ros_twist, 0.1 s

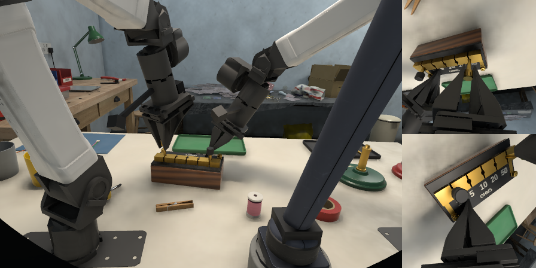R 278 86 60, 8 50 -86, 40 78 49, 0. L 263 190 90, 24 -21 -95, 67 74 0, 15. Camera -230 129 294, 94 -5 -34, -4 -100 2

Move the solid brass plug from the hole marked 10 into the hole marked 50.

right_twist: {linear: {x: 0.000, y: 0.000, z: 0.000}, angular: {x: 0.00, y: 0.00, z: 0.00}}
right_gripper: {position: 0.000}
left_twist: {linear: {x: 0.013, y: -0.009, z: 0.000}, angular: {x: -0.03, y: -0.04, z: 0.01}}
left_gripper: {position: 0.005}
